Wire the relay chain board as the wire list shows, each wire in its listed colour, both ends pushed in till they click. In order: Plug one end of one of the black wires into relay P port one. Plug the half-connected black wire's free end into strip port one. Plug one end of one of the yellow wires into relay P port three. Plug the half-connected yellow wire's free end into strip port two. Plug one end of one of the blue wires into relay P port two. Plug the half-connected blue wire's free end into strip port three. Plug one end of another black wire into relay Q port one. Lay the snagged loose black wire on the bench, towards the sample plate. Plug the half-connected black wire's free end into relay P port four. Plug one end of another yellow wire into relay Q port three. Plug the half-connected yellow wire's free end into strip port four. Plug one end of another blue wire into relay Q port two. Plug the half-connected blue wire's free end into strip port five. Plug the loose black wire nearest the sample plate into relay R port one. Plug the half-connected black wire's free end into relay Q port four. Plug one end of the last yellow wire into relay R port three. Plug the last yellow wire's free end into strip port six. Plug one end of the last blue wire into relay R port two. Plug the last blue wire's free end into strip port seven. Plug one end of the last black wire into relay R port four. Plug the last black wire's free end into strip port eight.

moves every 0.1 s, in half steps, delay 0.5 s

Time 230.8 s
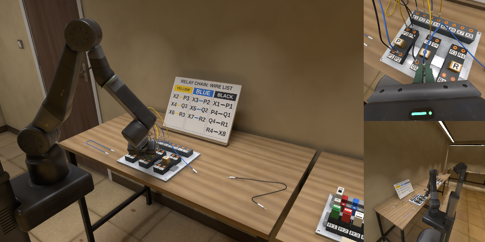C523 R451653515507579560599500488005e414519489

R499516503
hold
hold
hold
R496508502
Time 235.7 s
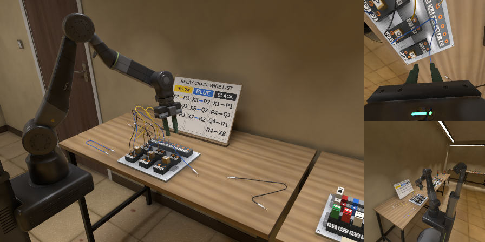C523 R479629520512598483584500555030e402515513

R571556504462498480500
R566552504465500483500
R555542500476500487500
R541532498488500493500
R521516499
R506504499499498498500
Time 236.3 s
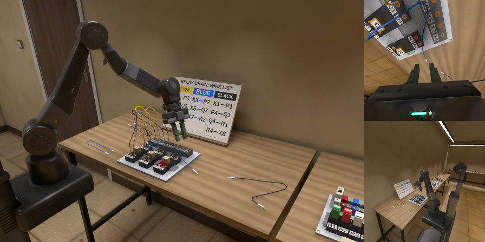C523 R493639520521590462583504555026e417528524

hold
hold
hold
hold
R498498501
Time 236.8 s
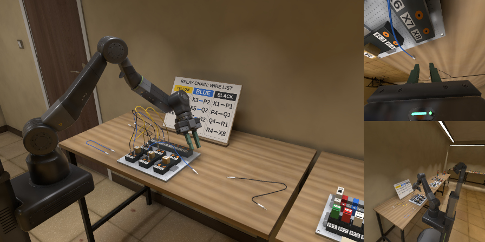C523 R505648520527581448584506554026e425538529

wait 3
R496502491500500500496
R494508483
R493514470499500498500
R491520462
R490526460
R490528460499500498500
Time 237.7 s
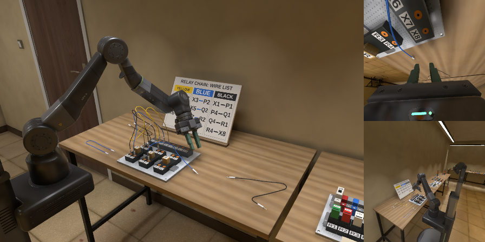C523 R505649520528581449584506555026e426538529

R492528460
R491526462
R491526467
R492526475497500499500
R494522483
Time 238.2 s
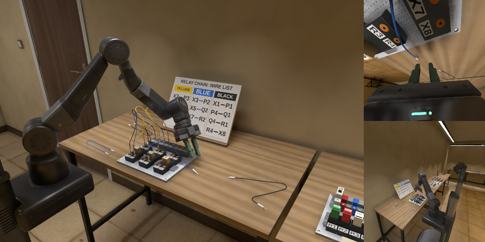C523 R503655510529580448584505555022e428539525

R496518491
R497512495
R497508499
hold
hold
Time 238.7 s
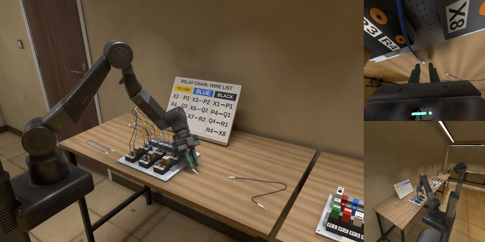C523 R501662503529580447584506554022e433542522

hold
R499498498500500500478
hold
hold
hold
hold
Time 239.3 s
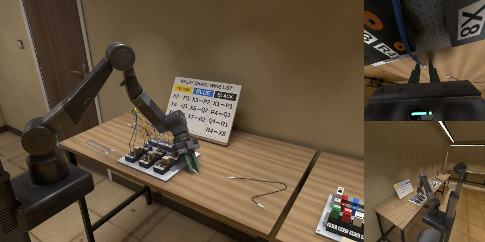C523 R501665502529580447584506554022e434543522

hold
R498494501
R498486501
R496476500
R496466500
